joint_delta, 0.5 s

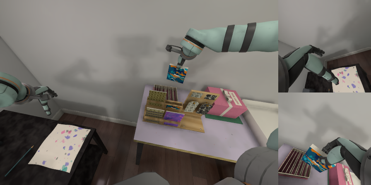R joints 131 86 -125 111 -133 81 -101, 534 -386 281, 12 3 -99, 67 -74 6, 10, tips 13 28 104, 18 51 105, 4 51 106. L joints 67 71 -50 120 85 -95 92, 514 222 213, 0 0 -100, -100 0 0, 81, tips 13 10 103, 18 -89 104, 3 -89 105. Torso joints 234. Base. Camera 146 -28 577, 65 -25 -72, -31 -95 4

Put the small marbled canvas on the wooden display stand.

R456636494701388434475490t501513496i499492497m500494497 L499498499497498501498500 B500500500
